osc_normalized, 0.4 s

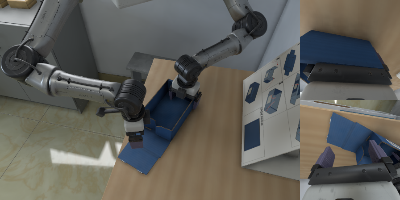R 481 -269 107, -2 2 -100, -92 38 2, 94. L 383 -17 24, 0 1 -100, 85 53 0, 94. Camera 869 -386 733, -59 26 -76, 44 90 -4

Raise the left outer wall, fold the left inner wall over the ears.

[0.190, -0.104, -0.197, 0.007, 0.052, -0.668, -1.00, 0.000, 0.000, 0.000, 0.000, 0.000, 0.000, -1.00]
